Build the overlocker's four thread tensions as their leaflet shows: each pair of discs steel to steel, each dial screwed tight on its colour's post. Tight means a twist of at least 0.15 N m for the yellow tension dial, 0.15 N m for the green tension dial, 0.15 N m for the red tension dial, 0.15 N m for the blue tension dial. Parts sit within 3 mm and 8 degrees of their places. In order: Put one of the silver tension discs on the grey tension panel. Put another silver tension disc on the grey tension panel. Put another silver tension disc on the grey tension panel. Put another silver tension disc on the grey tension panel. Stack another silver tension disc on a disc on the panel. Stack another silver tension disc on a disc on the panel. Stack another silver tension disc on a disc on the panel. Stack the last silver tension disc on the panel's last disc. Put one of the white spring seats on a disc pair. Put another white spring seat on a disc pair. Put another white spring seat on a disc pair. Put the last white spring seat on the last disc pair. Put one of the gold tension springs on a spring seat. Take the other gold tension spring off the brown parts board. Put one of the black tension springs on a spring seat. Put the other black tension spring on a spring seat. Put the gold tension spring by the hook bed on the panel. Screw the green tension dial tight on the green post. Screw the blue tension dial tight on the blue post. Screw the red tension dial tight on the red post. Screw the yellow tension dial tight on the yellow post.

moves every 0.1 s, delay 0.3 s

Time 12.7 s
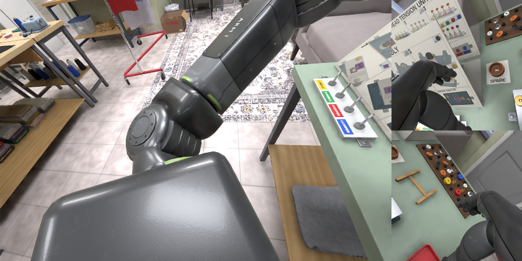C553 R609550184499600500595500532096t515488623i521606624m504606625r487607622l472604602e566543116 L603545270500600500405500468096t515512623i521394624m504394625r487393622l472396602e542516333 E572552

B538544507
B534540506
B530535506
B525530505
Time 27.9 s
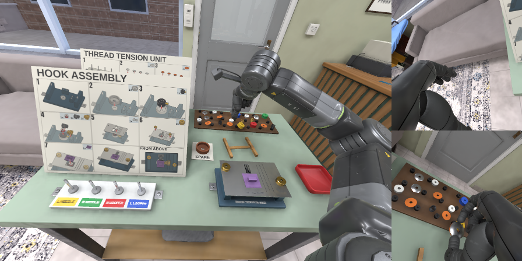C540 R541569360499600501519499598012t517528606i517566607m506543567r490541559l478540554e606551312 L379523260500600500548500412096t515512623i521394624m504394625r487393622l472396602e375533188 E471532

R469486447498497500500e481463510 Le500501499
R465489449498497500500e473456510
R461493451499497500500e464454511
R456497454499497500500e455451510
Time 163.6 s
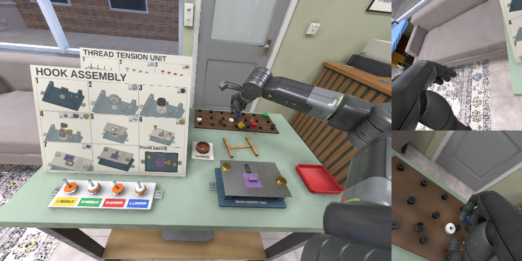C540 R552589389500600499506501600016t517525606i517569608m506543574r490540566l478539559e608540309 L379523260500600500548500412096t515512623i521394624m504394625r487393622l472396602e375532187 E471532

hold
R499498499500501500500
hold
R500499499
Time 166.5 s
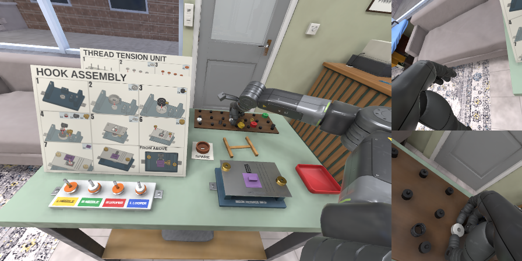C540 R553600392500600500507500600009t518529607i518563608m506543574r490540566l478539559e607543311 L379523260500600500548500412096t515512623i521394624m504394625r487393622l472396602e375532187 E471532

R500494499m500500497r500500497
R499486496m500500497r500500497l500501498
R497478491501499501500m500500497
R493473482t500502499r500501498
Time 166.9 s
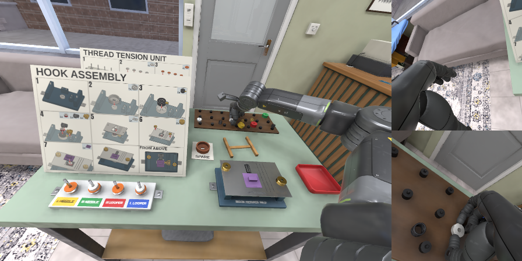C540 R553600392500600500507500600008t517529606i518562607m506543571r490540563l479539557e607543311 L379523260500600500548500412096t515512623i521394624m504394625r487393622l472396602e375532187 E471532

R488470471500499500500e506493492
R483469461t500501499
R480468454
R478469450499499500500
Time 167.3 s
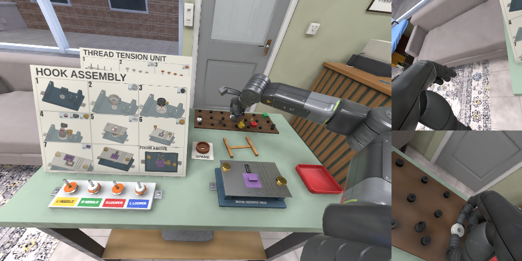C540 R550590385499600501506499600008t518530606i518563608m506543568r490540561l479540555e609541308 L379523260500600500548500412096t515512623i521394624m504394625r487393622l472396602e375532187 E471532

R477470447
R476472447t500502499r500501500l500500499
R475473447499499500500m500501499r500501499
R474475447l500501499e488478505
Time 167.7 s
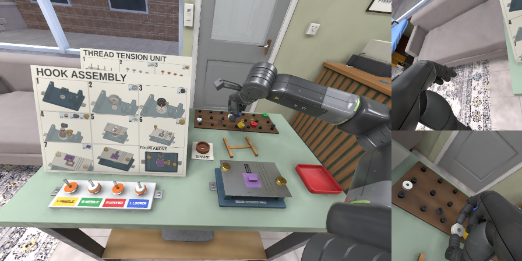C540 R540577365499600501504499600008t518530606i518563608m506543568r490541560l479540555e611539306 L379523260500600500548500412096t515512623i521394624m504394625r487393622l472396602e375532187 E471532

R473478446499499499500m500501499e483472507
R470481446499499499500m500500499e477467509
R467485447499499500500e471465510
R463489449499499500500e462460510
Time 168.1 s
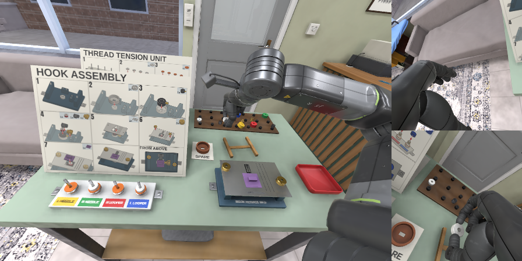C540 R529566342500600501503499600008t518530606i518563608m506544567r490542560l478541554e607531308 L379523260500600500548500412096t515512623i521394624m504394625r487393622l472396602e375532188 E471532

R459495452499499500500
R454501457
R450508462499499500500e434465509
R447513468e429471506
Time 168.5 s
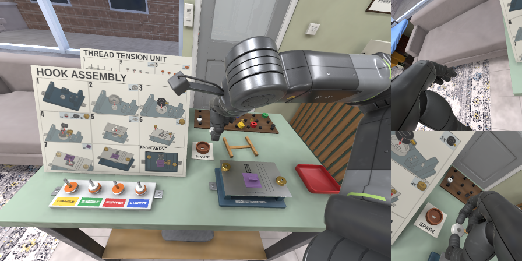C540 R516562323500600501502499600008t518530606i518563608m506544567r490542560l478541554e596519311 L379523260500600500548500412096t515512623i521394624m504394625r487393622l472396602e375532188 E471532

R445517474499499500500e426481504
R444521480499498501500e428492502
R444523484
R447523487499499501500
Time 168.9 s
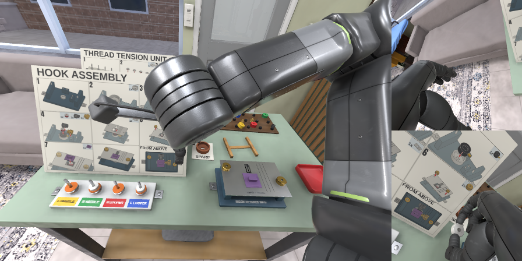C540 R492567307501600501501499600008t518530606i518563608m506544566r490542560l478541554e561502315 L379523260500600500548500412096t515512623i521394624m504394625r487393622l472396602e376532188 E471532

R451522490
R458519493500499501500
R468516495
R479513496500499501500
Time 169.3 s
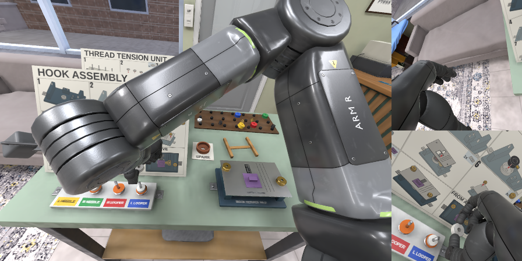C540 R468577301501600500500500600008t518530606i518563608m506544566r490542560l478541554e533505314 L379524260500600500548500412096t515512623i521394624m504394625r487393622l472396602e376532188 E471532

R489510498500499501500
R496507499500499501500
hold
hold
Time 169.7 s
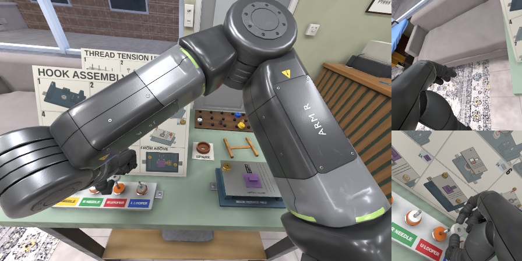C540 R458583300501600500498500600008t518530606i518563608m506544566r490542560l478541554e523508313 L379524260500600500548500412096t515512623i521394624m504394625r487393622l472396602e376532188 E471532

hold
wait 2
R502499501
hold
R502499500
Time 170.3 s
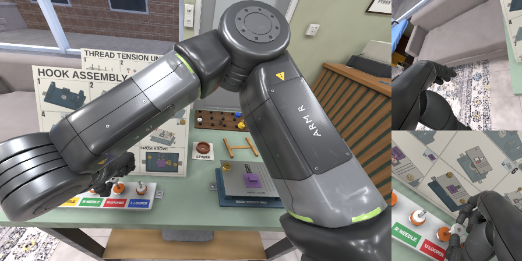C540 R457585300500600500498500600008t518530606i518563608m506544566r490542560l478541554e522509313 L379524260500600500548500412096t515512623i521394624m504394625r487393622l472396602e376532188 E471532

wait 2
R501500500
R500501501
R500502501
R501502500
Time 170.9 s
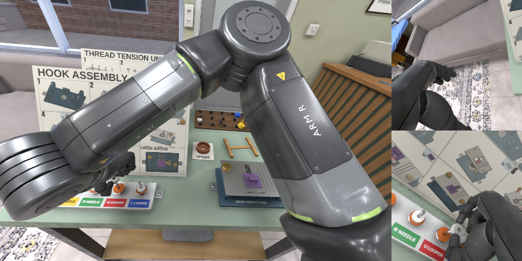C540 R458585300500600500498500600008t518530606i518563608m506544566r490542560l478541554e522509313 L379524260500600500548500412096t515512623i521394624m504394625r487393622l472396602e376532188 E471532

R501502500
R501503500e498499498
R501503500
R502503499
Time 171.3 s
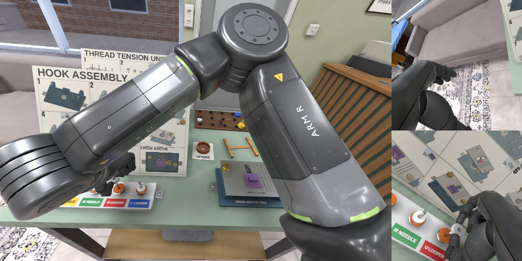C540 R457586300500600500498500600008t518530606i518563608m506544566r490542560l478541554e521510313 L379524260500600500548500412096t515512623i521394624m504394625r487393622l472396602e376532188 E471532

R502507499
R501513500
R501515500
R501513500i500496498r500500499
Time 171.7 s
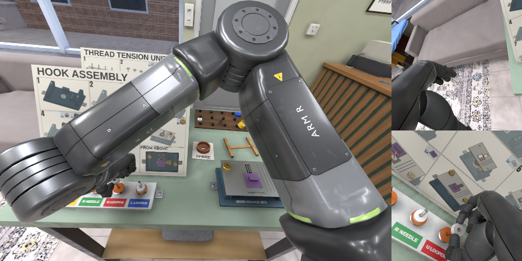C540 R458587300500600500498500600008t518530606i518563608m506544566r490542560l478541554e521509313 L379523260500600500548500412096t515512623i521394624m504394625r487393622l472396602e376532188 E471532

R501509499
R501505499
hold
hold
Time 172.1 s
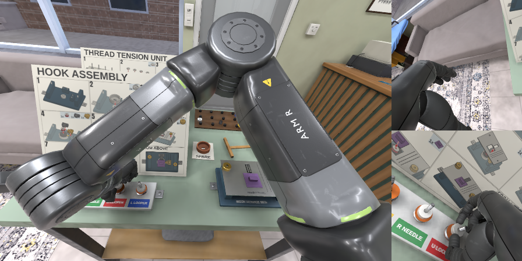C540 R457594300500600500498500600008t518530606i518563608m506544566r490542559l478541554e519513314 L379523260500600500548500412096t515512623i521394624m504394625r487393622l472396602e376532188 E471532

R501499500
hold
Rt500501500
Ri500499500
R501498500t500499500i500501500
R501497500t500499500i500502500
R501496500t500498500i500502500
